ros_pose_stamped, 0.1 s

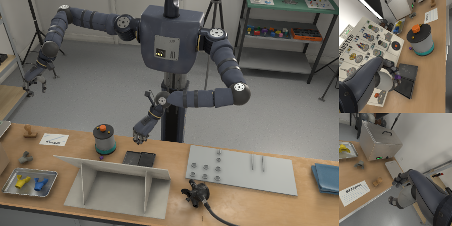R 439 -541 232, 0 0 -100, 64 -77 0, 35, tips 15 22 124, 24 72 126, 7 72 126, -10 40 66, -22 39 59. L 494 -3 123, 0 0 -100, -77 64 0, 8, tips 15 -36 124, 24 -59 125, 6 -58 125, -10 -42 56, -22 -42 51. Base. Camera 1375 335 1112, -73 -18 -66, -26 96 3
right_pose: {position: {x: 0.4393, y: -0.5406, z: 0.2320}, orientation: {x: -0.941, y: -0.339, z: 0.000, w: 0.002}}
right_gripper: {position: 0.0349}
right_thumb: {thumb_x: 0.0150, thumb_y: 0.0216, thumb_z: 0.1244}
right_index: {index_x: 0.0236, index_y: 0.0716, index_z: 0.1257}
right_middle: {middle_x: 0.0067, middle_y: 0.0715, middle_z: 0.1257}
right_ring: {ring_x: -0.0098, ring_y: 0.0400, ring_z: 0.0660}
right_little: {little_x: -0.0215, little_y: 0.0389, little_z: 0.0594}
left_pose: {position: {x: 0.4937, y: -0.0033, z: 0.1229}, orientation: {x: -0.426, y: 0.905, z: 0.001, w: 0.000}}
left_gripper: {position: 0.0075}
left_thumb: {thumb_x: 0.0153, thumb_y: -0.0359, thumb_z: 0.1244}
left_index: {index_x: 0.0245, index_y: -0.0588, index_z: 0.1253}
left_middle: {middle_x: 0.0064, middle_y: -0.0581, middle_z: 0.1253}
left_ring: {ring_x: -0.0100, ring_y: -0.0425, ring_z: 0.0557}
left_little: {little_x: -0.0219, little_y: -0.0418, little_z: 0.0507}
base: {forward: 0.0000, left: 0.0000, turn_left: 0.000}

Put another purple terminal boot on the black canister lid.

right_pose: {position: {x: 0.4392, y: -0.5406, z: 0.2318}, orientation: {x: -0.941, y: -0.339, z: 0.000, w: 0.002}}
right_gripper: {position: 0.0350}
right_thumb: {thumb_x: 0.0151, thumb_y: 0.0215, thumb_z: 0.1244}
right_index: {index_x: 0.0235, index_y: 0.0724, index_z: 0.1257}
right_ring: {ring_x: -0.0099, ring_y: 0.0400, ring_z: 0.0658}
right_little: {little_x: -0.0213, little_y: 0.0388, little_z: 0.0594}
left_pose: {position: {x: 0.4926, y: -0.0532, z: 0.1337}, orientation: {x: -0.473, y: 0.881, z: 0.001, w: 0.000}}
left_gripper: {position: 0.0000}
left_thumb: {thumb_x: 0.0170, thumb_y: -0.0490, thumb_z: 0.1204}
left_index: {index_x: 0.0229, index_y: -0.0521, index_z: 0.1230}
left_middle: {middle_x: 0.0060, middle_y: -0.0517, middle_z: 0.1220}
left_ring: {ring_x: -0.0105, ring_y: -0.0420, ring_z: 0.0563}
left_little: {little_x: -0.0212, little_y: -0.0410, little_z: 0.0513}
